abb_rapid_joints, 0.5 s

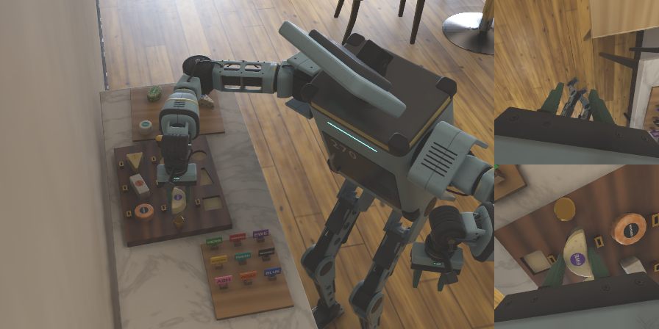R joints 112 57 -93 99 -93 85 -8, 512 -337 65, 0 -1 -100, 76 -65 1, 41. L joints -27 92 67 132 102 -101 -98, 328 392 182, 0 0 -100, 59 -81 0, 48. Torso joints 427. Base. Camera 1306 750 1441, -52 -52 -68, -72 70 1
T_ROB_R: MoveAbsJ [112.4,57.3,-93.4,98.9,-92.5,85.4,-8.0], vmax, fine, tool0;
T_ROB_R: g_MoveTo 41.2;
T_ROB_L: MoveAbsJ [-26.6,92.0,67.0,132.3,101.8,-101.0,-98.4], vmax, fine, tool0;
T_ROB_L: g_MoveTo 47.9;
Set_torso [426.6];
Set_base [0.0,0.0,0.0];

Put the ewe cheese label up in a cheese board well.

T_ROB_R: MoveAbsJ [109.7,56.9,-94.1,98.2,-94.5,82.6,-7.9], vmax, fine, tool0;
T_ROB_R: g_MoveTo 31.4;
Set_base [0.0,-0.1,0.0];
